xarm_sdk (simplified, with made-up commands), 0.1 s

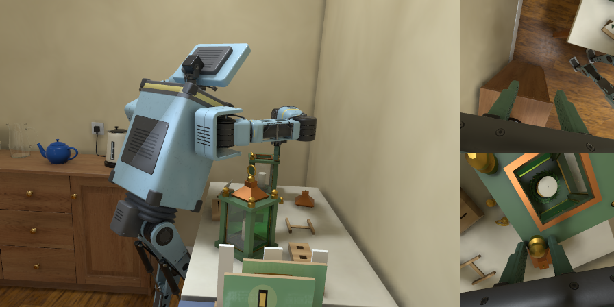R 528 -140 219, 1 0 -100, 88 47 1, 33. L 469 401 390, 0 0 -100, -70 -72 0, 55. Base. Camera -795 -1133 622, 69 69 -24, 71 -70 5
right.set_servo_cartesian([528.1, -140.3, 218.8, 179.7, 0.1, 117.8])
right.set_gripper_position(254)
left.set_servo_cartesian([468.6, 400.9, 389.7, 179.9, 0.0, -44.2])
left.set_gripper_position(425)
base.move(0.0, 0.0, 0.0)

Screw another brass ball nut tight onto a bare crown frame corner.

right.set_servo_cartesian([528.1, -140.3, 218.8, 179.7, 0.1, 145.8])
left.set_servo_cartesian([468.4, 400.6, 389.6, 179.9, 0.0, -44.2])
base.move(-0.3, 0.0, 0.0)
